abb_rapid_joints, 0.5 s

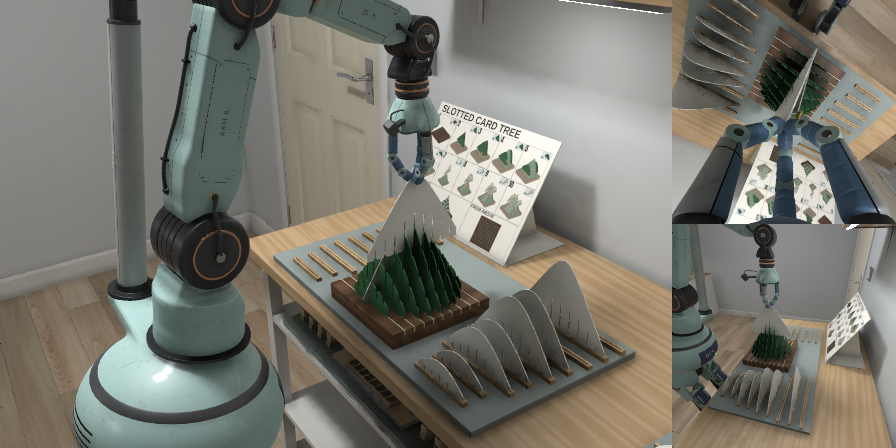R joints -6 2 105 -4 64 -82, 403 34 306, 0 -4 -100, 0 100 -4, 0, tips 0 -9 147, 5 5 146, -5 5 145. Torso joints 268. Base. Camera -313 -957 797, 43 79 -43, 86 -50 -5
MoveAbsJ [-6.5,2.2,105.5,-3.7,64.3,-82.1], vmax, fine, tool0;
g_MoveTo 0.0;
Set_thumb [0.0,-8.7,146.8];
Set_index [4.8,4.7,145.6];
Set_middle [-5.4,4.6,144.7];
Set_torso [268.1];
Set_base [0.0,0.0,0.0];

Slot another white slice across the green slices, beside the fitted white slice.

MoveAbsJ [-6.6,4.0,108.9,-3.9,59.0,-81.6], vmax, fine, tool0;
Set_thumb [0.0,0.5,142.3];
Set_index [-3.6,-2.3,139.7];
Set_middle [2.2,-1.6,140.2];
Set_base [0.0,0.2,0.0];
